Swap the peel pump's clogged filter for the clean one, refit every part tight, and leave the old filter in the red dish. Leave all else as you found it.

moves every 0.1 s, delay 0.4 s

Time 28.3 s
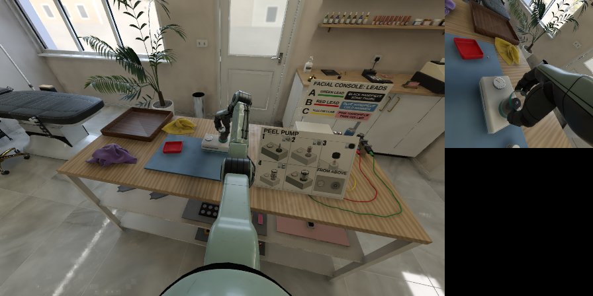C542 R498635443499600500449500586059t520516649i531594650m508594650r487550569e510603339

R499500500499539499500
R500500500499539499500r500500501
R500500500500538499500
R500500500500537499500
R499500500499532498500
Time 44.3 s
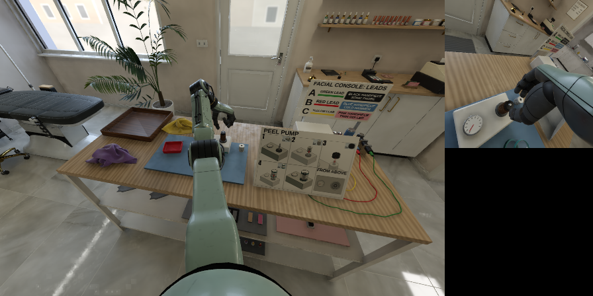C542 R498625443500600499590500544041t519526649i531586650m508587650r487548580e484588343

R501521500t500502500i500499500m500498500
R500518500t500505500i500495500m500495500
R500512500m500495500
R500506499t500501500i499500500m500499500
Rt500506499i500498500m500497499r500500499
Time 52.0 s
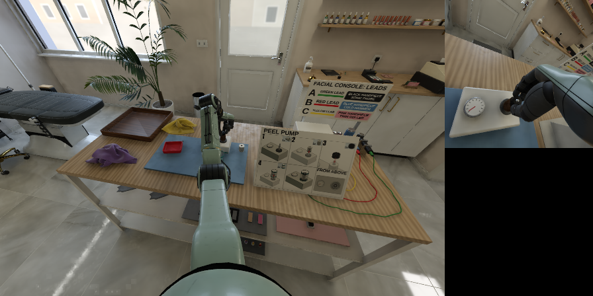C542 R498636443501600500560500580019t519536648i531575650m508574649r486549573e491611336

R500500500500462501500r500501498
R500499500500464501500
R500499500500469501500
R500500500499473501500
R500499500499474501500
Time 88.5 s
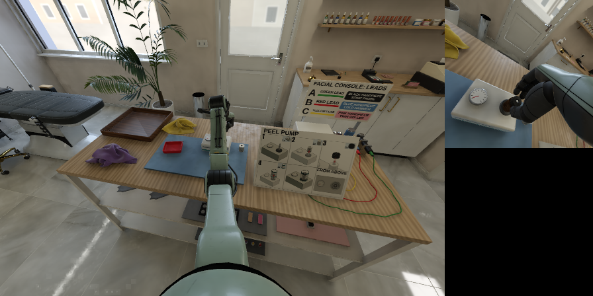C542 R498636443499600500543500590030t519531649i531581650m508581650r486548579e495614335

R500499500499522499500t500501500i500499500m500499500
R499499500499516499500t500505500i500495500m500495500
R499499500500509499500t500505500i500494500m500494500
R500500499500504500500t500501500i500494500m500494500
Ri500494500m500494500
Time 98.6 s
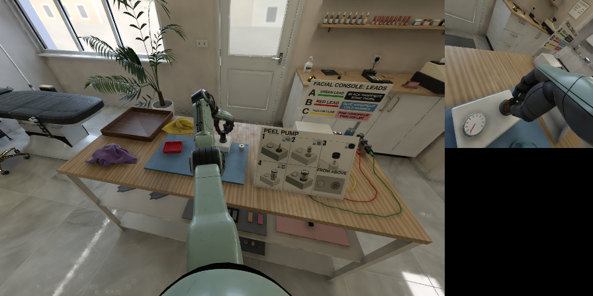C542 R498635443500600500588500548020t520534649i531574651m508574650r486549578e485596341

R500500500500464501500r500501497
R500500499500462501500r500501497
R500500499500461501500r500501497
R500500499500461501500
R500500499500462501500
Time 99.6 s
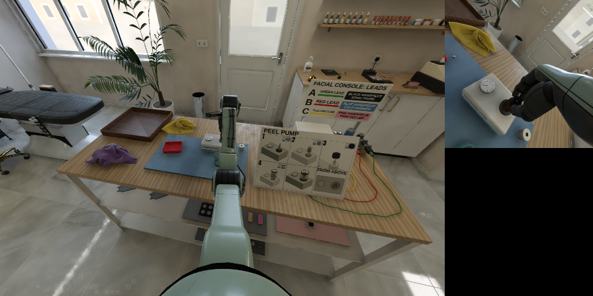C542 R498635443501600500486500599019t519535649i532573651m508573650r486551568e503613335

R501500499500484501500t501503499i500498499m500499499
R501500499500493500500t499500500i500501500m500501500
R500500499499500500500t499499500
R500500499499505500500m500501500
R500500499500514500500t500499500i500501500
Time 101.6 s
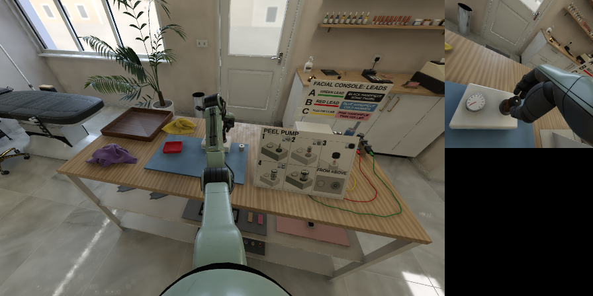C542 R498635443499600500559500581030t520531649i531581650m508581650r486549579e491611336

R499500500500512499500t500505500i500495500m500495500
R500500500500506500500i500495500m500495500
Rt500504500i500495500m500495500
Rt500499500i500495500m500495500
Rt500502500i500499500m500499500
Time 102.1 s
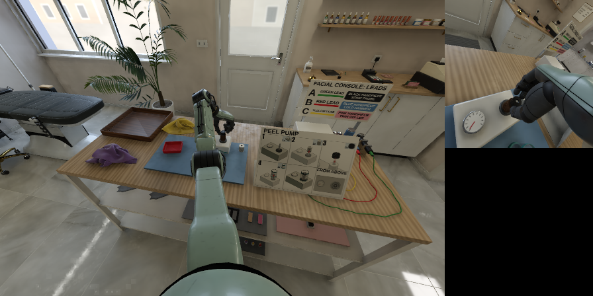C542 R498635443500600500588500547029t520532649i531580650m508580650r486549580e485596341

Rt501509498i499497499m500498499r500500499
R499500500500497500500t501516496i499495498m499496497r500500496
R500500500500488500500t502518495i499493498m499494497
R501500500500481500500t501516495m500493497r500500496
R501499500500479500500i499492498r500500497
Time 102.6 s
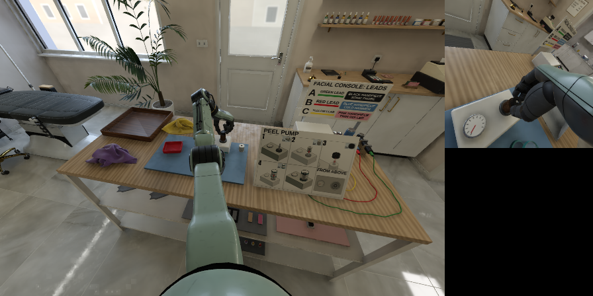C542 R498635443500600500591500542022t519533649i531575650m508575650r486549580e485593342

R501499500500478500500m500493498r500500497
R501499500500473500500r500501497
R501499500500467500500
R501500500500463501500r500501497
R501500500500461501500
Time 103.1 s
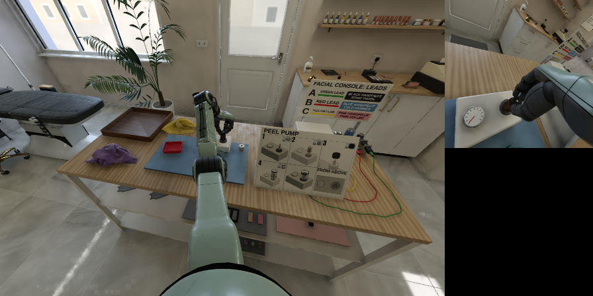C542 R498635443500600500578500563019t520536648i531574650m508574649r486549575e487604339

R501499500500461501500i498492497m500493497r500501497
R501499500500462501500
R501499500500462501500
R501499500500463501500r500501499
R501499500500466501500
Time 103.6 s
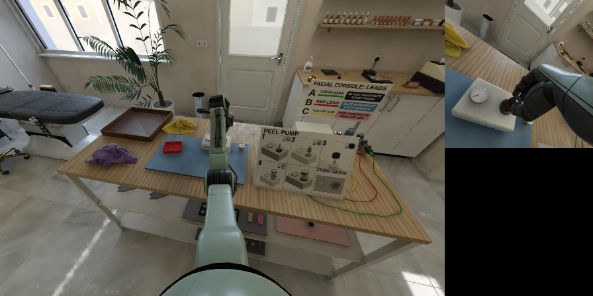C542 R498635443501600500527500596019t520536648i531574650m508574650r486550570e496614335

R500499500500470502500
R500499500500472502500
R500498500500480501500
R501496500
hold
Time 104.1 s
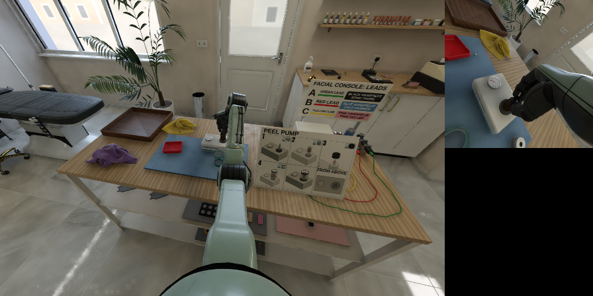C542 R498635443501600500458501591019t520536648i531574650m508574650r486551568e507608337

hold
hold
R500497500500502500500
R500493500500505500500
R500491500500508500500
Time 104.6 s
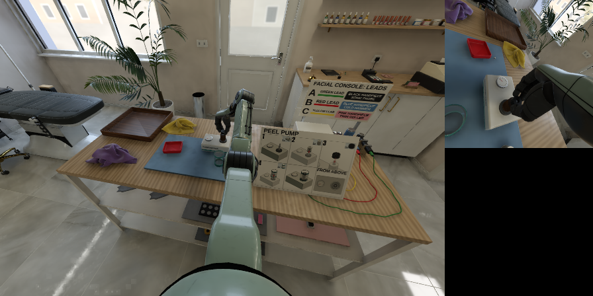C542 R498634443500600500434500576019t520536648i531574650m508574650r486552568e512598341

R500490499500510500500
R502489496500514500500
R506490492500517500500
R510501487500518500500
R512510483499518500500
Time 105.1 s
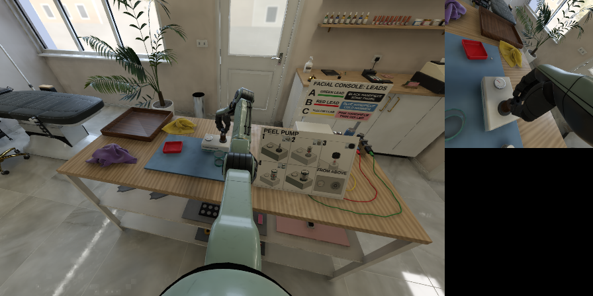C542 R498631443500600500442500581019t520536648i531574650m508574650r486552568e510601340

R513516481499518500500
R514518481499519499500
R514519481499519499500
R513518481499518500500
R513518481499518500500
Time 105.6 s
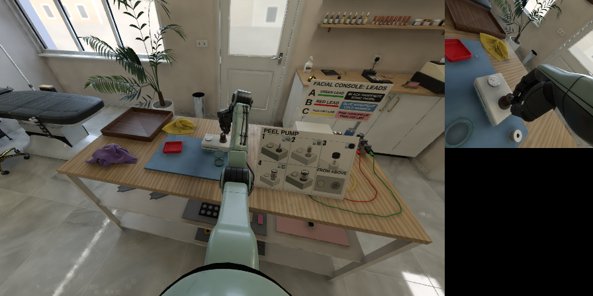C542 R502630438499600501468499595019t520536648i531574650m508574650r486552568e509613335

R513519482499518499500t500515496
R512520484499518499500
R511520485499519499500
R510520486499519499500
R509522488500518499500
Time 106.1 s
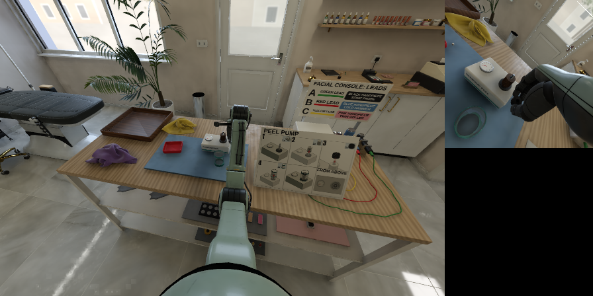C542 R511641426499600501506500600019t520536648i531574650m508574650r486552568e507632323

R506526492500518500500
R503528496499518500500
R501524499499515499500
R500518500500511499500
R499514499
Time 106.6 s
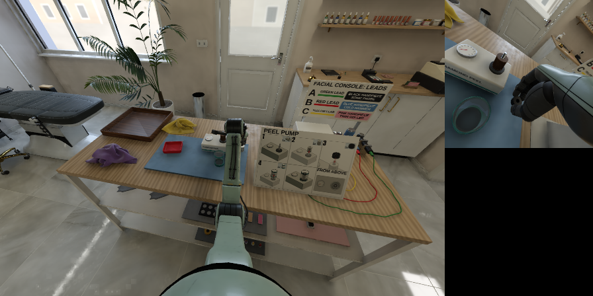C542 R516651419500600501538499593019t519536648i531574650m508574650r486552568e504639316

R500511499
R500505500500500500500
hold
hold
R500500500t500508498i499496499m500496498
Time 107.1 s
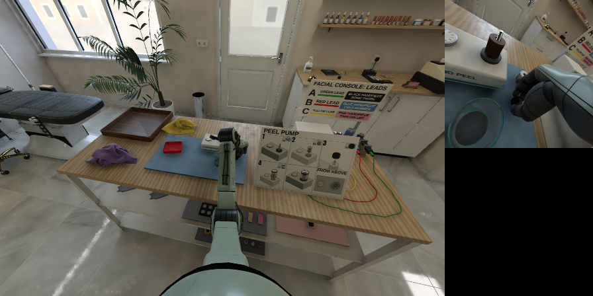C542 R517662418500600500559500581019t519536648i531574650m508574650r486552568e501643313

Rt501500500i500499500m500499500
Rt500499500i500501500m500501500
hold
R500500500t500499500i500501500m500501500
Ri500501500m500501500
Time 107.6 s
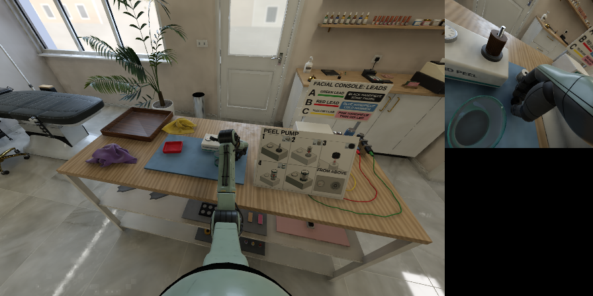C542 R517664418500600500559500581020t519536648i531574650m508575650r486552568e501643313

Rt500495500i500505500m500505500r500500501
Rt500491500i500510500m500510500r500498505
Rt500490500i500508500r500499506
Rt500496500i500504500m500504500r500499506
Rt500501500r500499506
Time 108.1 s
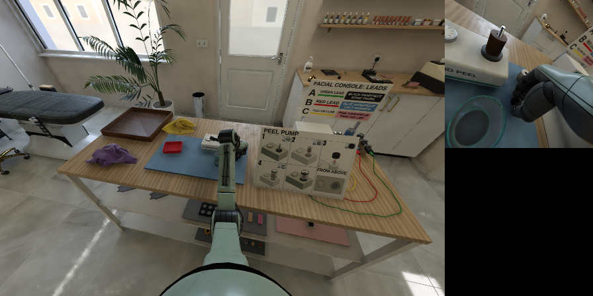C542 R517664418500600500559500581024t519534648i531577650m508577650r486552568e501643313

Rr500498505
Rr500499504
R500499500
R500494500501501502500
R501487499504502505500
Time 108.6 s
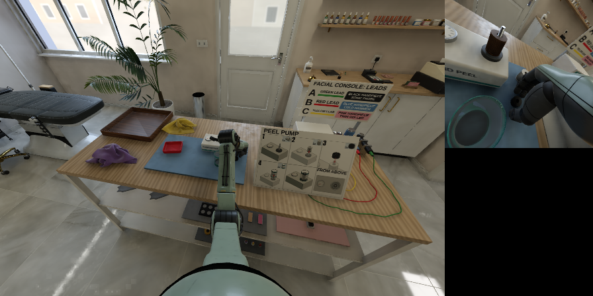C542 R517664418500600500559500581040t519526649i531585650m508585650r486549577e501643313

R502478498508503507500
R501470498509504509500
R497467499509505510500
R492470500509505510500
R487473501510504510500
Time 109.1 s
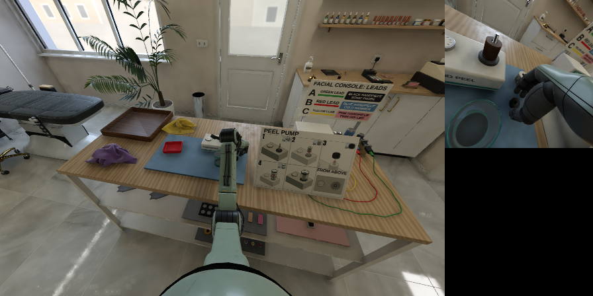C542 R517660418495600505560499580039t519527649i531585650m508585650r486549579e502643312

R482475502510504511500
R481477503510505512500
R484480505511505512500
R488484507511505511500t500497500i500503500m500503500
R490486508511505511500t500493500i500507500m500507500
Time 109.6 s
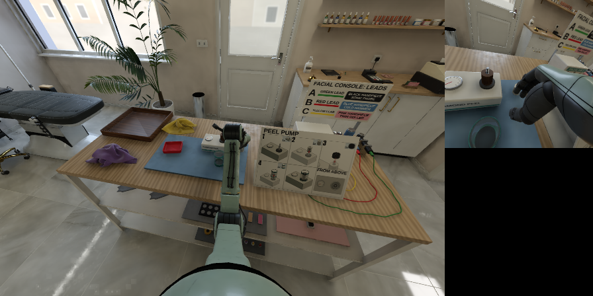C542 R512643419478594524567497574039t519527649i531585650m508585650r486549579e503644311

R494489513511504512500t500492500i500508500m500508500
R500493518511504512500
R506498520510504510500
R509503518508504508500
R507504512506503505500
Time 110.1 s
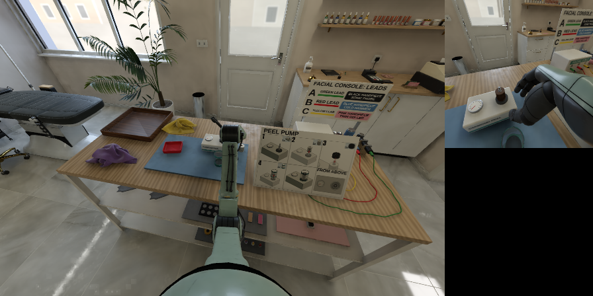C542 R504633423462581545575498567048t519523649i531590650m508590650r486549579e502646309

hold
hold
hold
R496507506
R491514512
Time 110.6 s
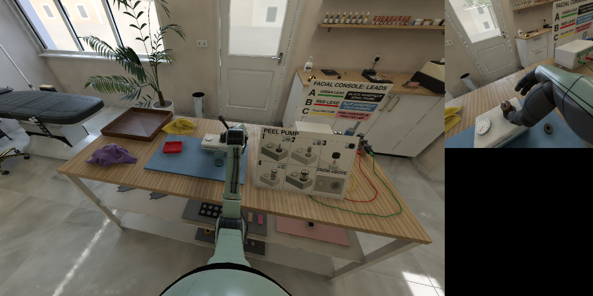C542 R506632432454567558579500562056t519519649i531594650m508594650r486549579e504647308

R488518516
R487519517t500503500i500498500m500498500
R489516514t500507500i500495500m500494500
R492512509i500495500
R496506504i500494500m500494500
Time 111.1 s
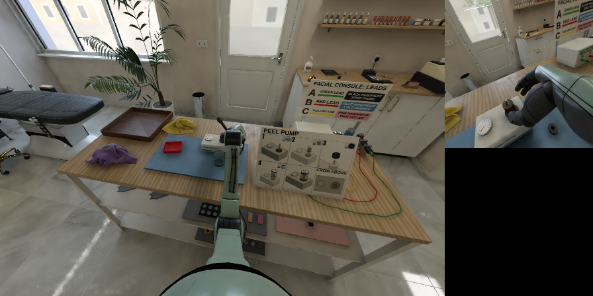C542 R503636436454567558579500562056t519519649i531594650m508594650r486549579e503647308

R499502501t500503500i500494500m500495500
Rt500499500i500499500m500499500
Rt501504499i499498499m500498499r500500499
Rt501500500i500498500m500498500r500500501
Rt500504500i500495500m500495500
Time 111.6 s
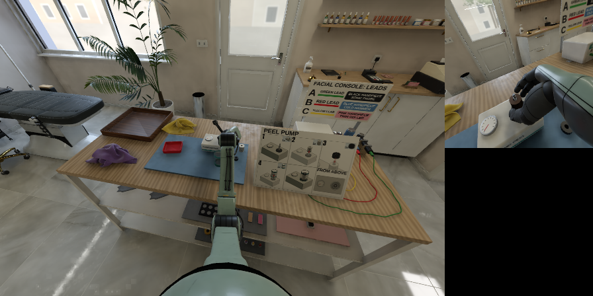C542 R499642441454567559579500562042t519526649i531587650m508587650r486549579e501646309

Rr500500501
Rt500504500i500495500m500495500
Rt500504500i500495500m500495500
Ri500495500m500495500
Rt500499500i500499500m500499500
Rt500504499i499497499m500498499r500500499
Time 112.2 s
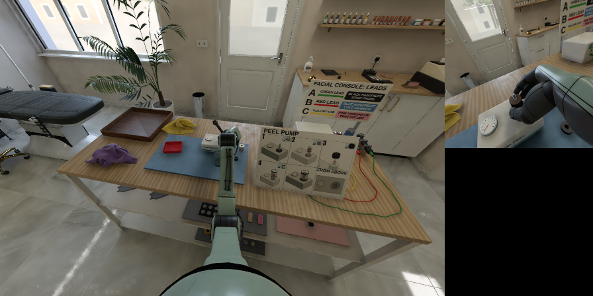C542 R499642441454567559579500562033t520529648i531581650m508581650r486549580e501646309

Rt501509498i499495498m500496498r500500496
Rt501513497i499494498m500494497
Rr500500496
Ri499493498r500500497
Rr500500497
Rr500500497
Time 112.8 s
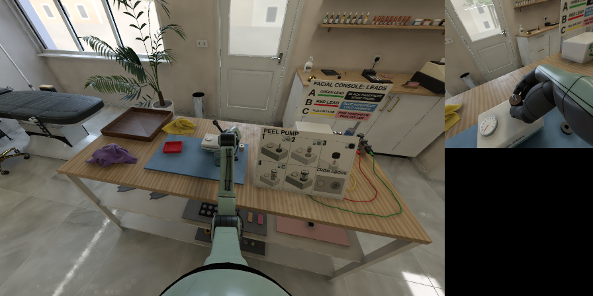C542 R499642441454567559579500562026t520532648i531578650m508577650r486549578e501646309

R500498500r500501497
R500492500
R500485500r500501497
R500477500
R500472500i499494499r500501497
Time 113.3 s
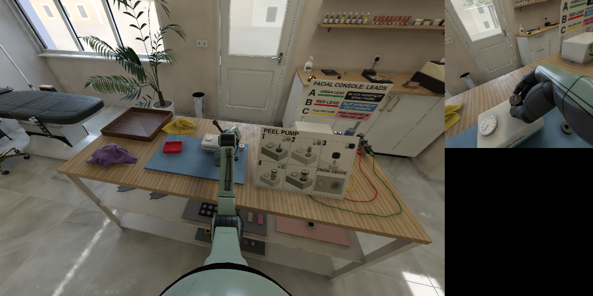C542 R499642441454567559579500562026t520533648i531578650m509577649r486549573e501646309

R500470500
R498471500
R490479500499497500500
R479488500499495500500
R468500500499494499500
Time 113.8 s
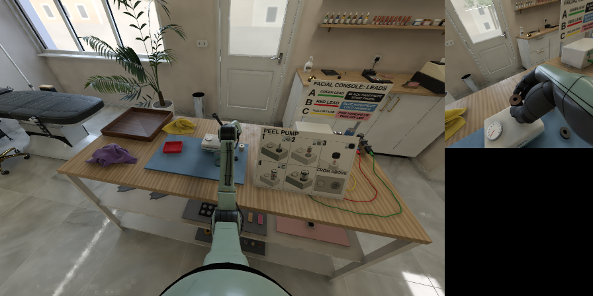C542 R499631441454567559579500562026t520532648i531578650m509577649r486550568e501643313

R459510499500493499500
R455515499500493499500
R455516499499493499500
R455516499499494499500
R455516499499494500500
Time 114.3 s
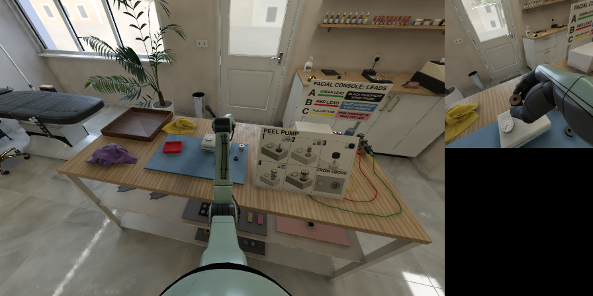C542 R488625441451568554574500567026t520532648i531578650m509577649r486551568e498639317

R455516499499493500500
R455515500500493499500
R454515500500493499500
R454515499499493500500
R454515499499493500500
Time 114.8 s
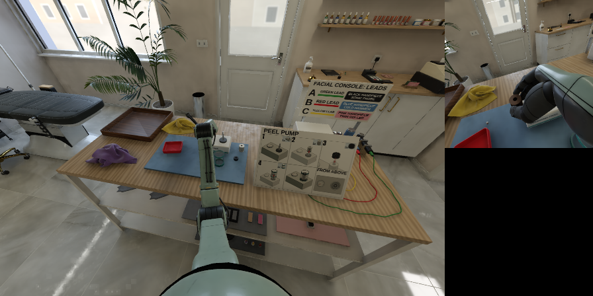C542 R463634440445570547565500576026t520532648i531578650m509577649r486551568e489640315

R455515499500494499500
R457515499500494499500
R461513499499494500500
R470509499499495500500
R480506500500497500500
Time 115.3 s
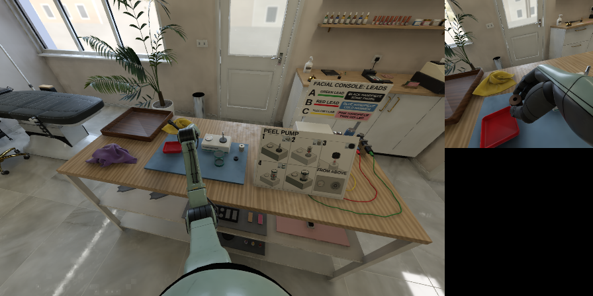C542 R437642439441571538554500584026t520532648i531578650m509577649r486551568e480639314

R490503500
hold
hold
hold
hold
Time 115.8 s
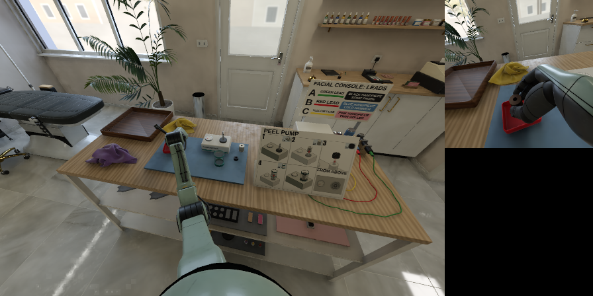C542 R420648439439572532547500588026t520532648i531578650m509577649r486551568e473636315

hold
R501500500
Ri499493498m499495499r500501500
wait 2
R499508500
R499516501
R499520501
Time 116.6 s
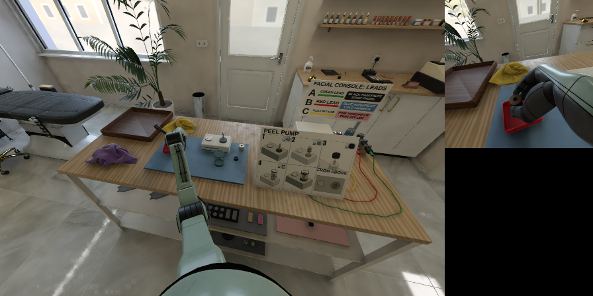C542 R421648439438572533547500588026t520532648i531578650m508577650r486551568e473636315

R500517500
R500514499
R500510499
R500505500
hold
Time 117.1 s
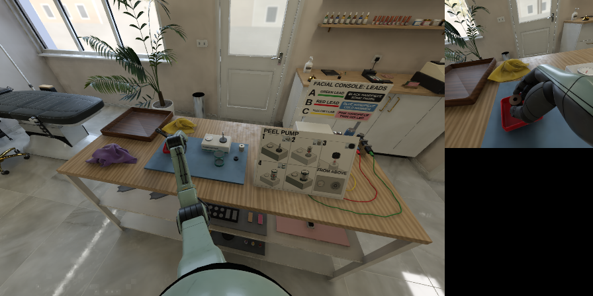C542 R420655439439572533547500588025t520532648i531578650m508576650r486552568e473637314

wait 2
Rt500506499i500497499m500498499
Rt501500500i500499500m500499500
Rt500499500i500501500m500501500
hold
Rt500499500i500501500m500501500
